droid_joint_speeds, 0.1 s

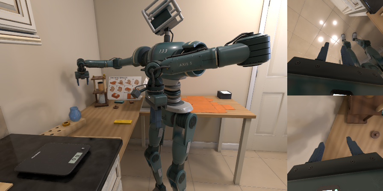R joints 39 79 -31 71 -126 93 85, 379 -706 291, -7 -43 -90, -99 17 0, 67. L joints 108 66 -114 123 92 -80 36, 371 272 271, -1 1 -100, -35 -94 0, 37. Torso joints 503. Base. Camera 727 672 536, -58 -77 -28, -79 61 -3

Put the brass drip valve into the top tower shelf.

[0.38, -0.54, -0.28, -0.15, -0.22, 0.17, 0.38, 0.39, -0.01, -0.01, -0.01, 0.00, -0.01, 0.01, 0.00, 0.66, 0.005, 0.000, 0.000, 0.00]
